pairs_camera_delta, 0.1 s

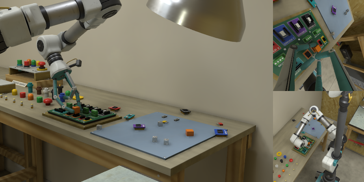R -228 66 1387, 44 86 -24, -33 -10 -94, 41, tips 0 -17 200, -38 -22 123, -15 12 200. Base. Camera 418, 2 -98 -22

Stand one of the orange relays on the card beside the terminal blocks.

position x=+0 y=+2 z=+0 rotation rx=+0.0 ry=+0.0 rz=+0.1 grip=-1 thumb thumb_x=+0 thumb_y=-1 thumb_z=-1 index index_x=+0 index_y=+0 index_z=+0 middle middle_x=-1 middle_y=-8 middle_z=-2 | base forward=+0 left=+0 turn_left=+0.0
